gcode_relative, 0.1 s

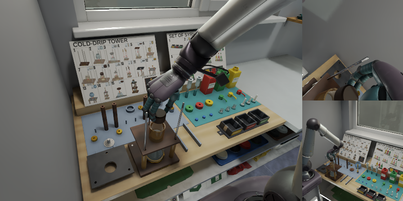R 408 36 1040, 13 6 -99, -19 98 3, 39, tips 15 17 124, 23 72 125, 6 70 125, -10 43 56, -22 42 51. Base. Camera 93 226 1383, 69 -36 -63, -41 -91 6

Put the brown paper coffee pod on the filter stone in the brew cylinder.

G91 G1 X0.1 Y0.2 Z-5.3 A0.0 B0.0 C0.0 S23.8
